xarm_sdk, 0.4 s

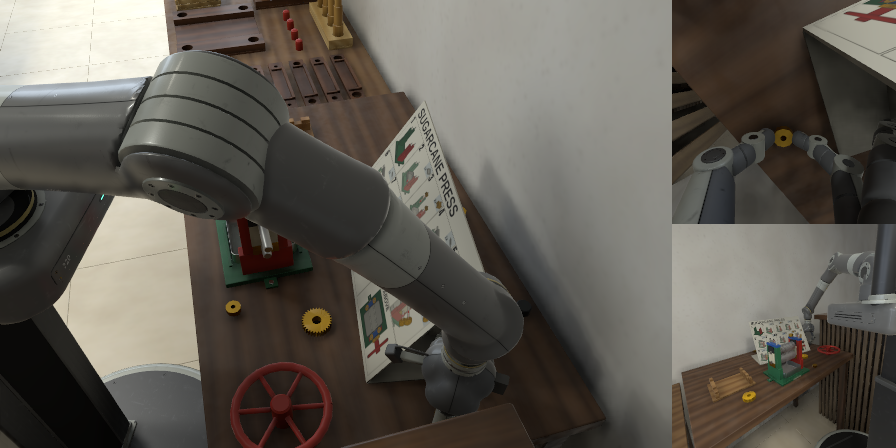R 669 -43 25, 0 3 -100, 26 97 3, 21, tips 0 -24 176, 30 121 161, 0 20 177, -30 123 158. Base. Camera 532 -427 845, -6 68 -73, 100 9 0
arm.set_servo_cartesian([669.3, -43.0, 25.4, 178.5, -0.2, 165.2])
arm.set_gripper_position(120)
arm.move_thumb(0.0, -24.2, 175.6)
arm.move_index(30.3, 120.7, 160.6)
arm.move_middle(0.0, 20.5, 177.4)
arm.move_ring(-30.3, 123.3, 158.1)
base.move(0.0, 0.0, 0.0)

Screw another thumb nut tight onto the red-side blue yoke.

arm.set_servo_cartesian([669.9, -43.4, 27.0, 178.5, -0.2, 165.2])
arm.set_gripper_position(24)
arm.move_thumb(0.0, 4.6, 162.2)
arm.move_index(30.3, 110.0, 168.8)
arm.move_middle(0.0, -20.6, 154.9)
arm.move_ring(-30.3, 110.2, 168.3)
base.move(-0.1, 0.0, 0.0)
